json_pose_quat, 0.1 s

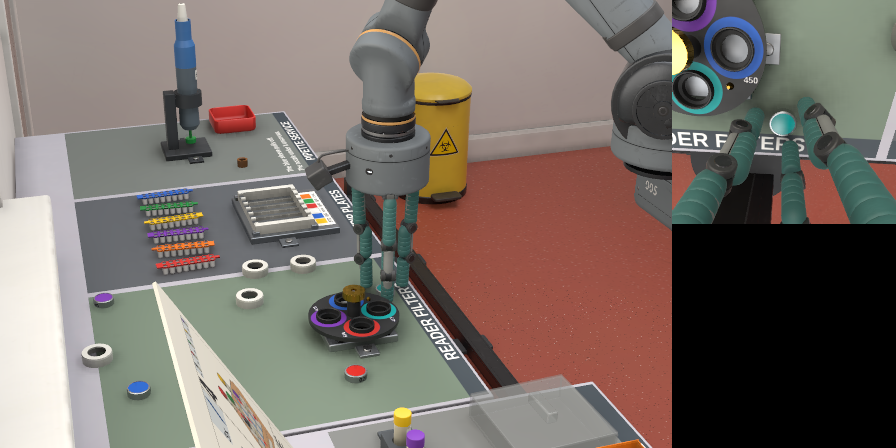R 446 -142 19, 0 0 -100, 72 -70 0, 37. Camera 824 927 643, -25 -86 -43, -96 28 0
{"arm": {"position": [0.446, -0.142, 0.019], "rotation": [0.001, 0.921, 0.390, -0.001], "gripper": 0.037}}

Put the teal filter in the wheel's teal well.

{"arm": {"gripper": 0.020}}
